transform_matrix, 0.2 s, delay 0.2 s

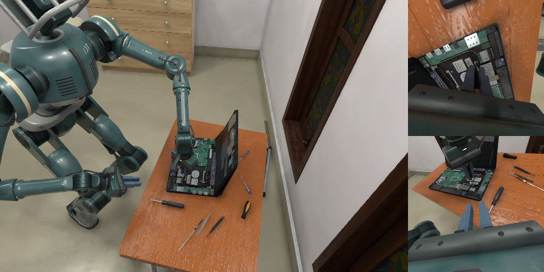R 393 -85 135, 52 71 -48, 80 -60 -1, 14. L 506 93 69, 1 1 -100, -98 21 -1, 9. Base. Camera 894 -559 1069, -30 64 -71, 88 47 5
right matrix: 0.289 0.802 0.523 0.393 0.379 -0.598 0.706 -0.085 0.879 -0.006 -0.477 0.135; gripper: 0.014
left matrix: -0.208 -0.978 0.008 0.506 -0.978 0.208 0.006 0.093 -0.007 -0.007 -1.000 0.069; gripper: 0.009
base: 0.000 0.000 0.000

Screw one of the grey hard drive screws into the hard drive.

right matrix: 0.289 0.802 0.523 0.393 0.379 -0.598 0.706 -0.085 0.879 -0.006 -0.477 0.134
left matrix: -0.089 -0.996 0.011 0.505 -0.996 0.090 0.002 0.094 -0.003 -0.011 -1.000 0.063; gripper: 0.000
